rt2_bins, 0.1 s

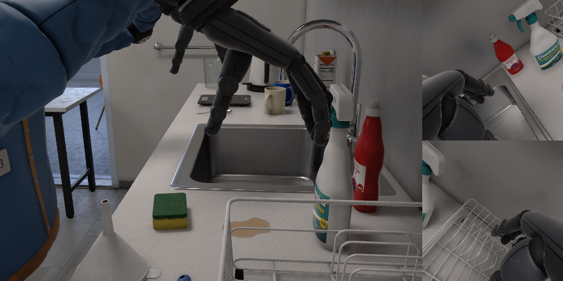R 565 -175 267, 0 0 -100, 100 0 0, 96, tips 17 -13 122, 29 106 124, 6 107 125, -18 107 121. L 447 246 271, 0 0 -100, -100 0 0, 96, tips 17 13 122, 29 -106 123, 6 -107 125, -18 -107 121. Camera 547 -641 403, -9 95 -31, 100 9 -1

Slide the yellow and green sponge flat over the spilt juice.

0 125 133 126 128 128 130 4 128 128 128 128 128 128 128 128 128 128 128 128 128 128 128 128 128 128 0 128 128 128 128 128 128 128 128 128 128 128 128
